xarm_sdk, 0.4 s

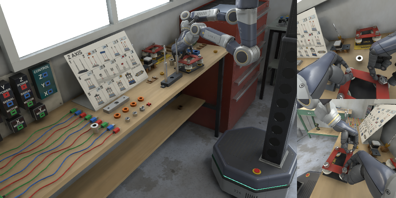R 459 54 80, -52 10 -85, 19 98 0, 11, tips 15 28 125, 15 65 125, 7 43 74, -10 40 66, -22 39 59. L 469 160 80, 15 -28 -95, -88 -48 0, 10, tips 20 -30 124, 15 -64 125, 7 -45 63, -10 -42 56, -22 -42 50. Base. Camera -336 1414 698, 56 -65 -51, -79 -61 -8
right.set_servo_cartesian([458.5, 54.2, 79.5, 179.9, -32.1, 169.0])
right.set_gripper_position(96)
right.move_thumb(14.8, 28.4, 124.6)
right.move_index(15.2, 64.9, 125.3)
right.move_middle(6.6, 43.4, 74.2)
right.move_ring(-9.9, 39.9, 65.9)
right.move_little(-21.7, 39.5, 59.4)
left.set_servo_cartesian([469.1, 160.2, 79.7, 179.8, -18.3, -61.3])
left.set_gripper_position(85)
left.move_thumb(19.8, -30.2, 124.4)
left.move_index(15.4, -64.2, 125.2)
left.move_middle(6.9, -45.4, 63.0)
left.move_ring(-9.9, -41.8, 55.9)
left.move_little(-22.1, -41.9, 50.4)
base.move(0.0, 0.0, 0.0)

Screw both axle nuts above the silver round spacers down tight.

right.set_servo_cartesian([458.0, 53.9, 92.4, 179.9, -32.1, 169.0])
right.set_gripper_position(186)
right.move_thumb(14.8, 20.4, 124.6)
right.move_index(15.2, 72.9, 125.3)
right.move_middle(6.5, 43.8, 74.7)
right.move_ring(-9.9, 39.9, 66.0)
right.move_little(-21.6, 39.5, 59.6)
left.set_servo_cartesian([468.8, 160.2, 92.5, 179.8, -18.3, -61.3])
left.set_gripper_position(193)
left.move_thumb(17.8, -20.2, 124.4)
left.move_index(15.4, -73.7, 125.2)
left.move_middle(6.9, -44.4, 67.5)
left.move_ring(-9.9, -41.3, 59.4)
left.move_little(-22.1, -41.4, 52.9)
